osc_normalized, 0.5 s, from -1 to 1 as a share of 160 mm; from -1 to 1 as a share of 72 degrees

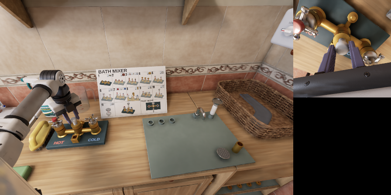R 464 561 1009, 0 0 -100, 98 -19 0, 29. Base. Head 28 37. Camera 247 41 1473, 70 37 -61, 47 -88 0

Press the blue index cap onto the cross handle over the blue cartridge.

[0.020, -0.042, 0.108, 0.002, -0.001, 0.004, 0.34, 0.000, 0.000, 0.000, 0.000, 0.000]
